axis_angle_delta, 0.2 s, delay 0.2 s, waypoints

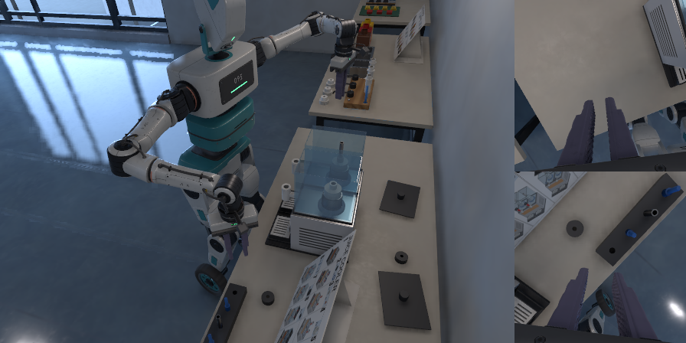R 447 -457 942, -1 1 -100, -67 -75 0, 34. L 420 300 1100, 0 -1 -100, 0 -100 1, 16. Base. Camera 922 -961 1809, -47 62 -63, 83 56 -6

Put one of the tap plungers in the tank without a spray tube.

right position: -0.6 -3.5 -3.9; rotation: -0.60 -0.37 0.71 0.6
left position: 0.0 0.0 0.0; rotation: -0.81 0.55 -0.21 0.6
base: 0.1 0.0 0.0
